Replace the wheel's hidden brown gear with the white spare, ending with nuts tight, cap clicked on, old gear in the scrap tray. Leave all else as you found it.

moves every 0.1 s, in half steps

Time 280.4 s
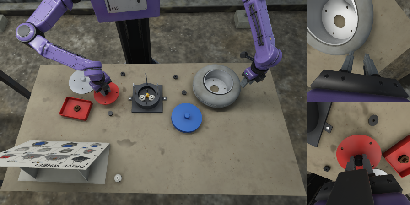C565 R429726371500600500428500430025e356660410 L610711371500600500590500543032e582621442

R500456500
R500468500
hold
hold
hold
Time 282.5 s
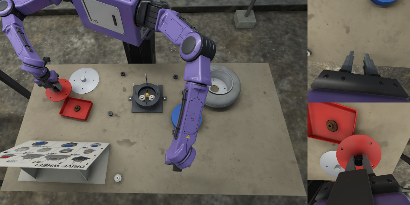C565 R365720374500600500402500479025e322657448 L518711277500600500599500488032e529621349

B522499447
B518499456
R503496500 L504500501 B513500465
L506498503 B509500478
R503496500 L506498503 B503500489
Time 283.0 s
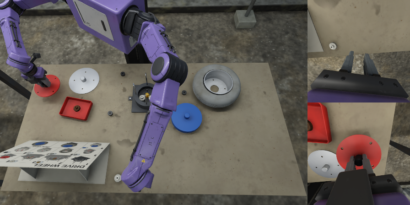C565 R347720381501600500400501495025e318657459 L482711260500600500596500471032e509621332

R504496498 L507498501
L506500503
hold
hold
hold
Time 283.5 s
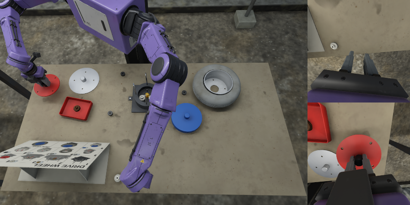C565 R347720381500600500400500496025e318657460 L481711260500600500596500471032e509621332

hold
R501498501
hold
hold
hold
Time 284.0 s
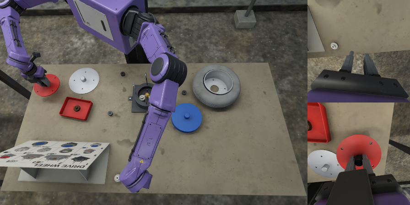C565 R347720382500600500400500496025e318657460 L481711260500600500596500470032e508621332

L489510501
L473524503
L449544503
L428560502
L414572503
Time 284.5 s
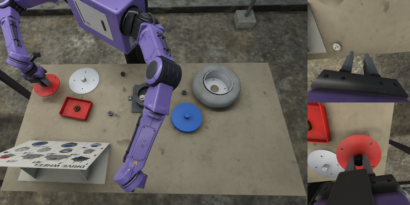C565 R347720382500600500400500496025e318657460 L475716260500600500596500471032e503624330

L412574505
L428562505
L448544504
L469526502
hold
